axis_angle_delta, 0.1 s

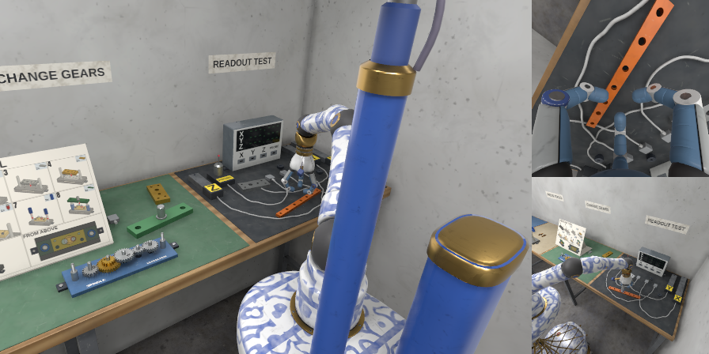R 537 -371 52, 0 0 -100, 98 20 0, 37, tips 0 -26 133, 23 13 132, -23 13 133. Base. Camera -287 501 704, 68 -58 -45, -62 -78 7

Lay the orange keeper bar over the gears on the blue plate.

position: -0.1 0.0 -1.1; gripper: 4.3; thumb: 0.0 -0.5 0.0; index: 0.5 0.3 0.0; middle: -0.5 0.3 0.0
